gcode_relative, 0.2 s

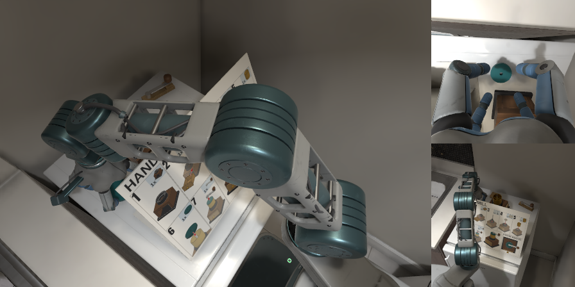R 653 99 75, 8 1 -100, 74 -68 5, 78, tips 0 -49 158, 48 0 157, 0 48 157, -48 0 157. Base. Camera 335 161 696, 25 -42 -87, -82 -57 5

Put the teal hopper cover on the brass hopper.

G91 G1 X0.0 Y-0.3 Z-9.0 A0.2 B1.2 C1.3 S77.6
